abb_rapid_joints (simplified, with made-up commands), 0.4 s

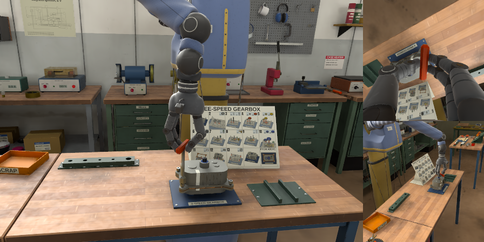R joints 107 25 -132 88 -59 16 -93, 857 -209 211, -1 -4 -100, -42 -91 4, 12, tips 0 -17 176, 15 17 177, -15 17 178. Torso joints 912. Base. Camera 1659 -272 552, -95 6 -31, 6 100 2
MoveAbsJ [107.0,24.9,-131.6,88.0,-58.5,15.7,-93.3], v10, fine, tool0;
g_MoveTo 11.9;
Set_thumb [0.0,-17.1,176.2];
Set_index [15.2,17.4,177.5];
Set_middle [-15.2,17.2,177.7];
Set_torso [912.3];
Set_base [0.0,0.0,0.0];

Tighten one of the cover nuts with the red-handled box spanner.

MoveAbsJ [108.4,24.3,-134.2,89.7,-55.4,14.5,-128.9], v30, fine, tool0;
g_MoveTo 0.1;
Set_thumb [0.0,7.9,164.2];
Set_index [15.2,-1.2,169.2];
Set_middle [-15.2,-3.7,168.7];
